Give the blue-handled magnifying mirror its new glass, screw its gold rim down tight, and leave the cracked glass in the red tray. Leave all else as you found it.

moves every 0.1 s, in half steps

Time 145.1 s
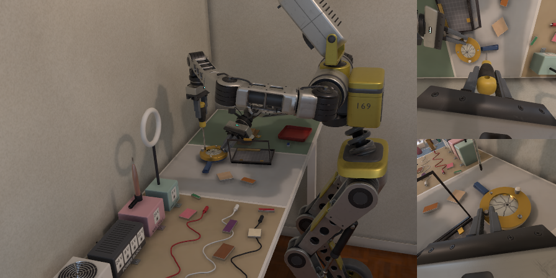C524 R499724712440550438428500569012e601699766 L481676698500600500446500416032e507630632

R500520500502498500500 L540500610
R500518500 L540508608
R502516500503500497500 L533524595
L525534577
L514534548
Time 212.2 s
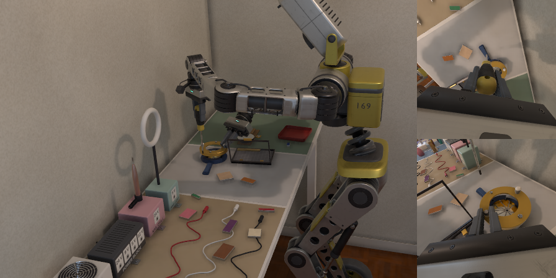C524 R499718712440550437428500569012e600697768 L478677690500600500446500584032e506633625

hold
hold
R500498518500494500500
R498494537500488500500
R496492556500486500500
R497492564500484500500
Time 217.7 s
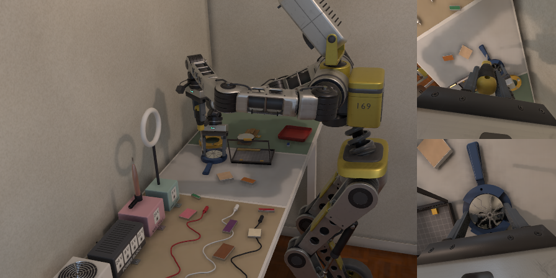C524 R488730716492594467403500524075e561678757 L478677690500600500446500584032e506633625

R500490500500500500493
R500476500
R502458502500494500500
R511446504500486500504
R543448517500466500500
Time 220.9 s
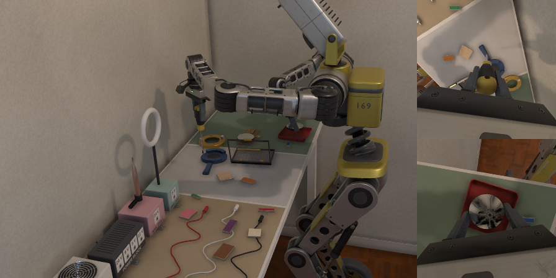C524 R579725759534594502506500400075e621658794 L478677690500600500446500584032e506633625

R500536500
R500528500
R500520500
R500510500
R500504500500500500510
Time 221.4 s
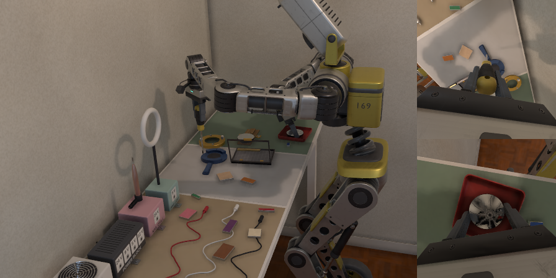C524 R579732759534594502506500400075e620660794 L478677690500600500446500584032e506633625

R500500500500500500508
hold
hold
hold
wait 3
R500496500
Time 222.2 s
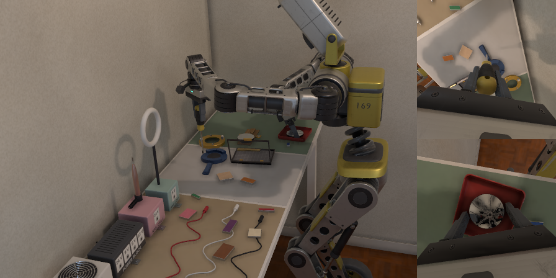C524 R579732759534594502506500400083e620660794 L478677690500600500446500584032e506633625

R500480500
R498458498502506502500
R485442497508534509500
R471438496516562515511
R454448494518582519500
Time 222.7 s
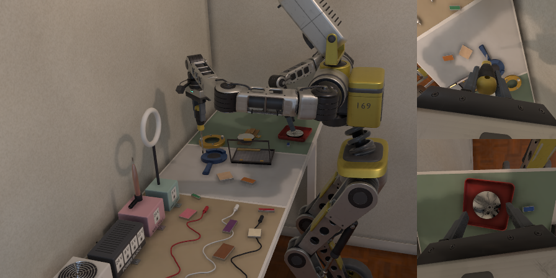C524 R576720759528596500481506402093e622656794 L478677690500600500446500584032e506633625

R441460492519590521500
R435470492515594521500
R432476490511596520500
R432480490506598519500
R430482490502598520500e477508499
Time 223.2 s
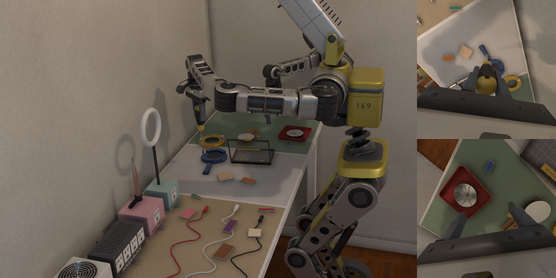C524 R558712757508600496411506454094e617658794 L478677690500600500446500584032e506633625

R430486490498596519500e477506499
R430490490494596518500
R430494490489596517500
R432496490485596516500
R434502490483596514500
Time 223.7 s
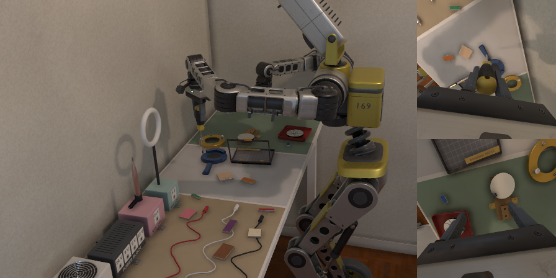C524 R539709754486599492410491542094e610661793 L478677690500600500446500584032e506633625

R437506491478594513500
R445514493476586513500
R460520494478574511500
R474520495483552508500
R487518499489530504500
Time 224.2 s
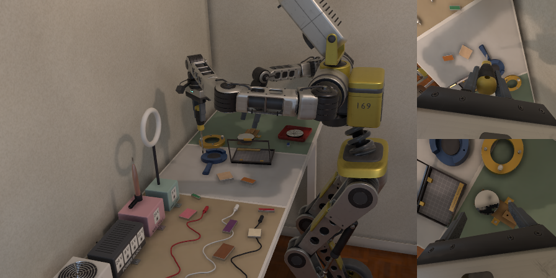C524 R526713752469595489461498592094e607668791 L478677690500600500446500584032e506633625

R496512501494514501500
hold
hold
hold
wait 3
R498516498
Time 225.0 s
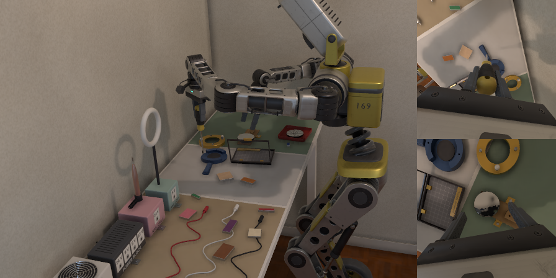C524 R526714752468594489467500594094e608668791 L478677690500600500446500584032e506633625

R495532497
R492548493
R490554494
R493544495
R496528499
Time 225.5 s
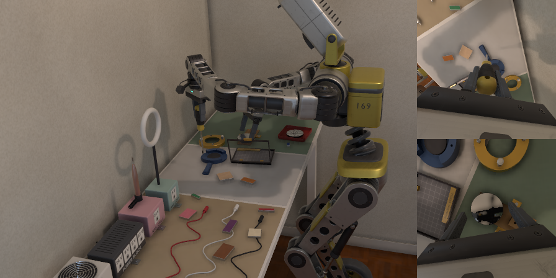C524 R524726751468594488467500594094e607673788 L478677690500600500446500584032e506633625

R498520498
R498514498500502502476
R498508500
R500502500500500500500
hold
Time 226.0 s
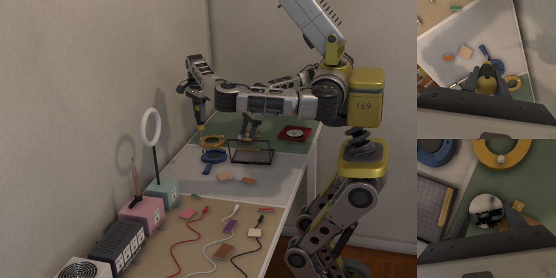C524 R523729751467594489468500595074e607674788 L478677690500600500446500584032e506633625

R500500500500500500493 L500500500
R500484500500500500504
R498464498500496500500
R484444485502484498500
R469436468503468495500
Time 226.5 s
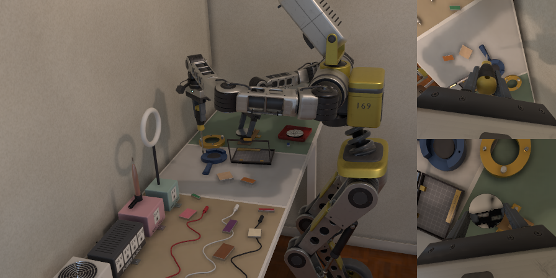C524 R521720749469594487460500592074e604673788 L478677690500600500446500584032e506633625

R445448446505454495500
R430468431505446497500
R422484423505444497500
R422494423505444495500
R422506425505444495500
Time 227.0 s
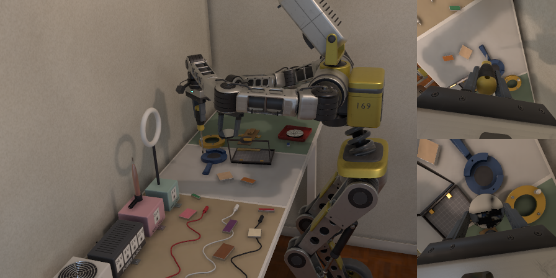C524 R501714730483596479420499560074e576673777 L478677690500600500446500584032e506633625

R425516426505446497500
R437526438506450499500
R451534453504458499500
R470534474502472500500
R487528488502484500500
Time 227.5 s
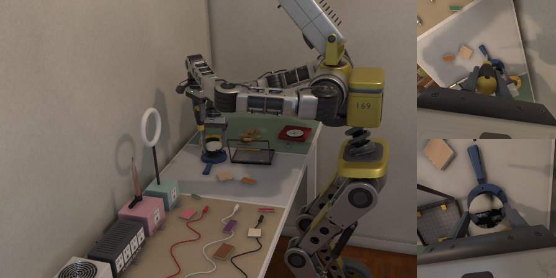C524 R488722717494597478403500526074e558671758 L478677690500600500446500584032e506633625

hold
R500506500
hold
hold
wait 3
R500510500
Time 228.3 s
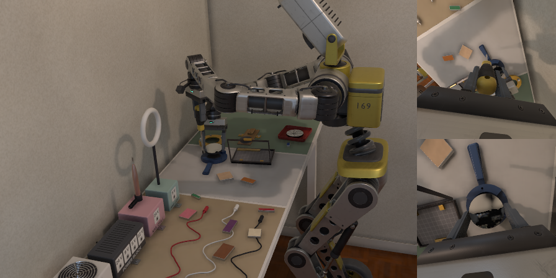C524 R488723717494597478403500525074e557671757 L478677690500600500446500584032e506633625

R500520502
R500522500
R500520500
R500516500
R500510500
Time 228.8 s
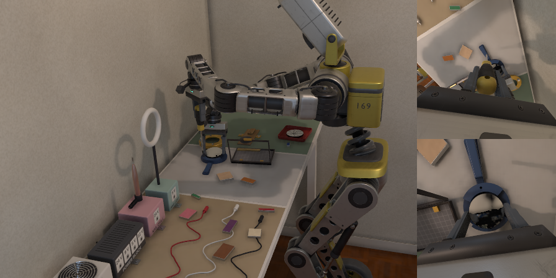C524 R488728717494597478403500525074e558673756 L478677690500600500446500584032e506633625

R499504496
R498502492498500500500
R499502494492500502500
R500504498488500503500
R500506500484500503500
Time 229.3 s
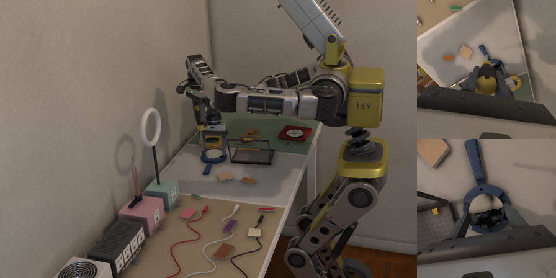C524 R488729716494597475403500525074e559674756 L478677690500600500446500584032e506633625

R500506500484500503500
R500504500
R500502500498500500512
hold
R500498500500500500508
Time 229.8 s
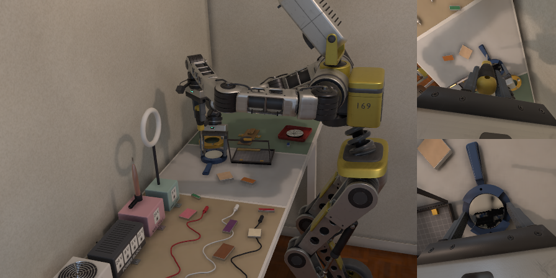C524 R488730716492594467403500525086e560676758 L478677690500600500446500584032e506633625

R500486500
R500470502
R504448507
R505436513
R503448514
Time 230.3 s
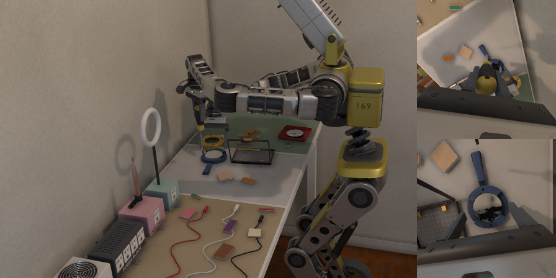C524 R488720717492594467403500525094e560672761 L478677690500600500446500584032e506633625

R502466510
R501484506
hold
hold
hold
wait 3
